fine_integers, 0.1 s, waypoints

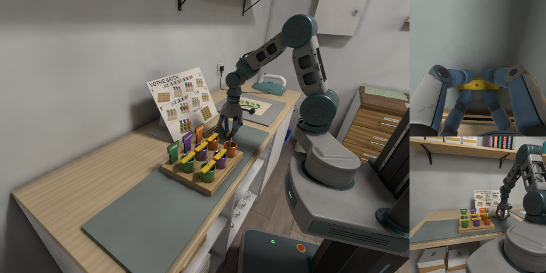R 412 -293 32, 0 0 -100, 87 49 0, 27, tips 0 -22 159, 23 0 158, 0 24 159, -24 0 158. Camera 357 580 520, 17 -84 -52, -97 -23 5
41193,-29321,3240,15835,27124,20,2699,0,-2225,15866,2349,0,15845,0,2374,15874,-2414,0,15827

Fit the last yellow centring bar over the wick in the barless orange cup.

41301,-29307,3101,15833,27130,22,1580,0,-1666,15544,1485,0,15426,0,1400,15452,-1532,0,15409
